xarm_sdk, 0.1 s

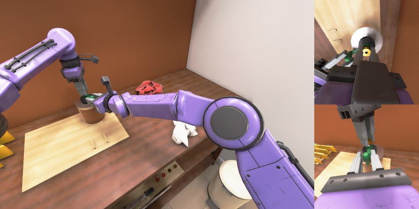R 588 300 167, 49 83 -26, 86 -51 1, 27. L 631 356 178, 0 0 -100, 96 27 0, 23. Base. Camera 135 3 531, 76 3 -65, 3 -100 0
right.set_servo_cartesian([588.4, 300.1, 167.0, 178.9, -74.7, 60.7])
right.set_gripper_position(245)
left.set_servo_cartesian([631.2, 356.5, 178.2, -180.0, 0.2, 105.9])
left.set_gripper_position(211)
base.move(0.0, 0.0, 0.0)

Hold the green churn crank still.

right.set_servo_cartesian([588.1, 299.8, 167.2, 178.9, -74.7, 60.7])
left.set_servo_cartesian([631.3, 356.7, 169.9, -180.0, 0.3, 105.9])
left.set_gripper_position(0)
